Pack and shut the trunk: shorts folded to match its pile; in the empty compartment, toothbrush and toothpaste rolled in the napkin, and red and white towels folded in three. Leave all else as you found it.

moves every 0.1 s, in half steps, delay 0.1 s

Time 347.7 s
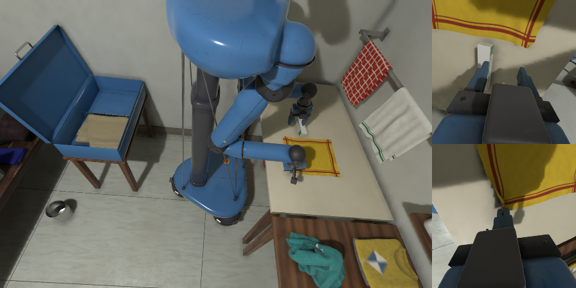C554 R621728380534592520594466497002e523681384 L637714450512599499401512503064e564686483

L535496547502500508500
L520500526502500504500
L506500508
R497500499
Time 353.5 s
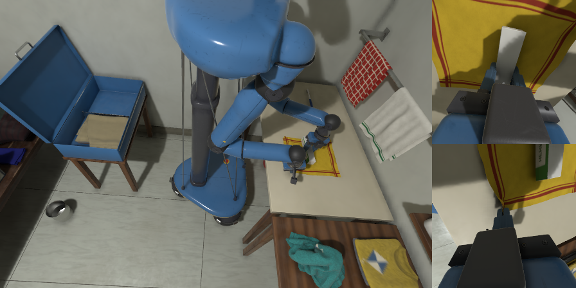C554 R621728380534592520594466497002e523681384 L649727409500600501400499503034e588677460

L499510498
L498508501
L500504500
L500502500
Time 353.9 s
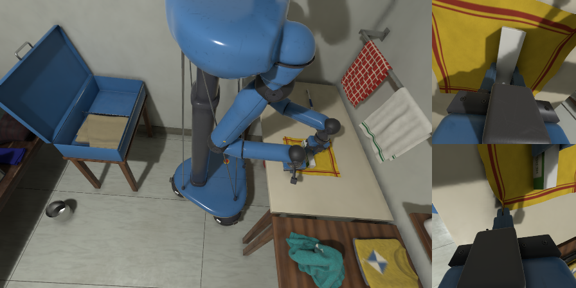C554 R621728380534592520594466497002e523681384 L649729407500600500400500503034e589677459

hold
hold
hold
hold
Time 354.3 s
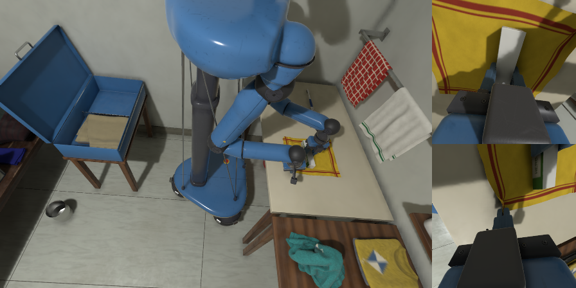C554 R621728380534592520594466497002e523681384 L649730407500600500400500503034e589677459

hold
L501498502
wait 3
L498500501500500500514
hold
hold
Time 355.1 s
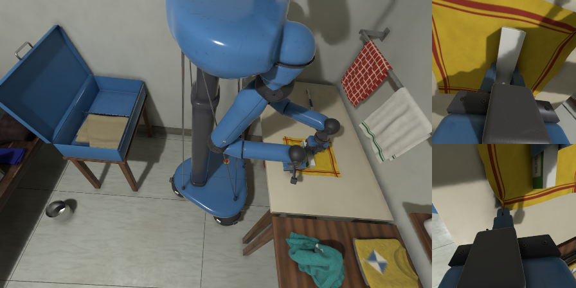C554 R621728380534592520594466497002e523681384 L649730407500600500400500503034e588677459

hold
hold
hold
hold
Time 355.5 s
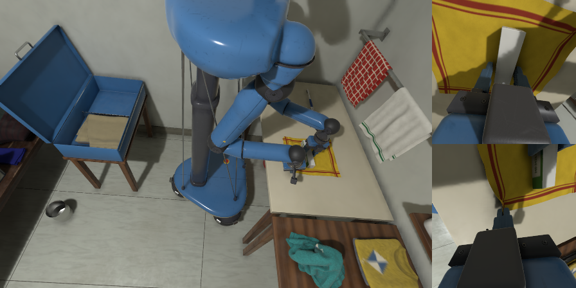C554 R621728380534592520594466497002e523681384 L649730407500600500400500503048e588677459

hold
L502462504
L506430513
L519446547
L530474583
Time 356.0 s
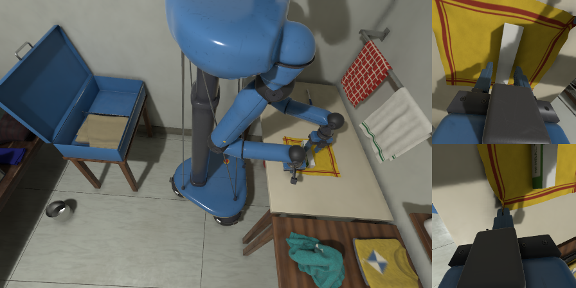C554 R621728380534592520594466497002e523681384 L651720412500600500400500503048e589677461

L537488600500500500500
L534490595
L520494557
L504498518
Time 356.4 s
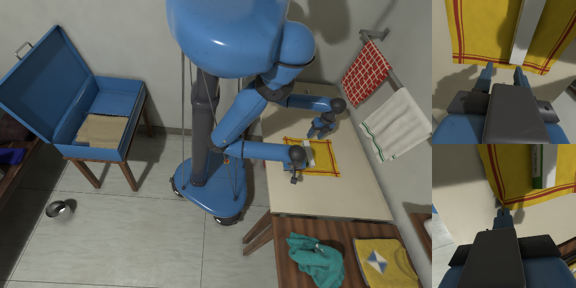C554 R621728380534592520594466497002e523681384 L657718430500600499400500503048e590679468

hold
hold
hold
hold
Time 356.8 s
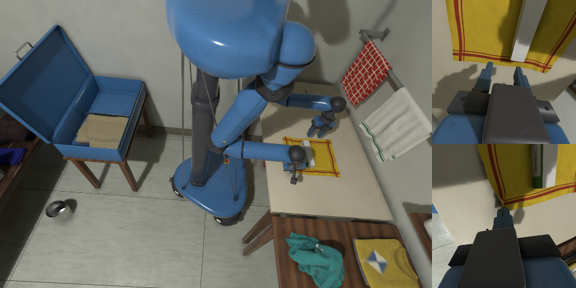C554 R621728380534592520594466497002e523681384 L657717430500600500400500503048e590679468

L517496543500500500495
L532490587
L536488603500500500495
L535490601500500500495
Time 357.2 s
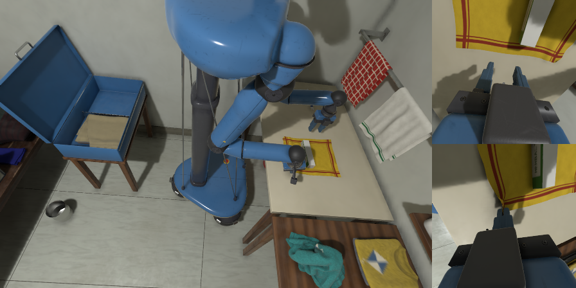C554 R621728380534592520594466497002e523681384 L662716442500600500400500503043e590679471

L530494601500500500495
L526498601
L524500602502500499495
L524502602
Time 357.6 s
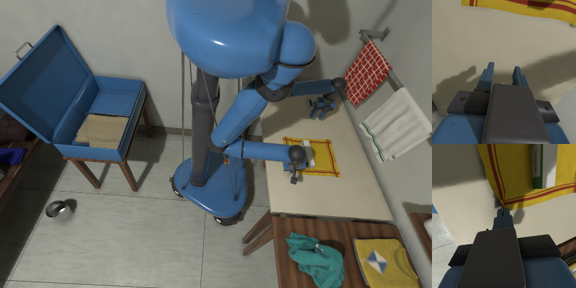C554 R621728380534592520594466497002e523681384 L669715468500600499400500504038e593679480

L525502604502500499495
L525502604
L522502603502500499495
L522500603
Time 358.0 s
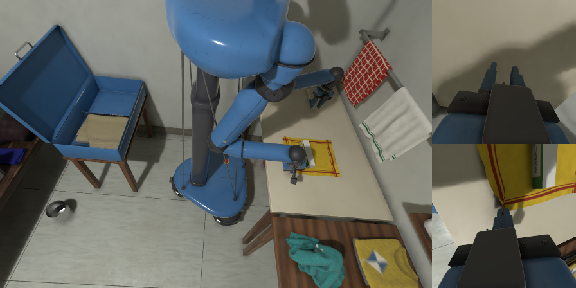C554 R621728380534592520594466497002e523681384 L674716491500600500400500504028e597677488

L524500602
L524502602
L525502604
L523502600
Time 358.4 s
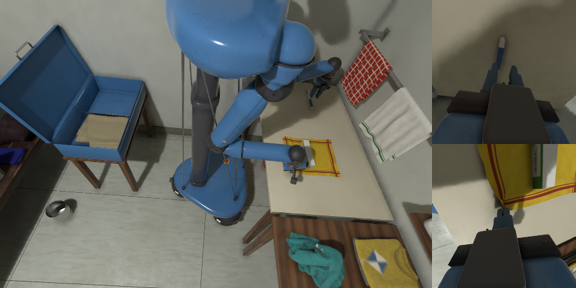C554 R621728380534592520594466497002e523681384 L680716515500600500400500504028e604673496

L514510587
L505520573
L502524566
L503522559
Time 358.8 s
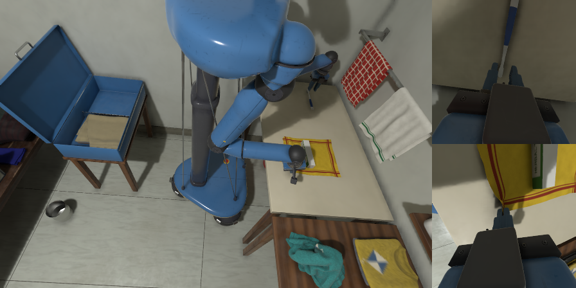C554 R621728380534592520594466497002e523681384 L682720532500600500400500504028e607669504

L503512537
hold
L498500501
hold
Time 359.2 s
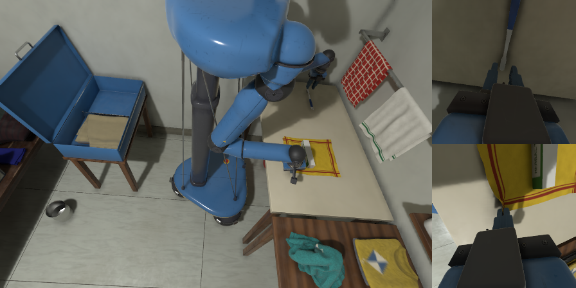C554 R621728380534592520594466497002e523681384 L682722537500600500400500504028e608668506

L499502498
L500516500
L501532502
L502538504
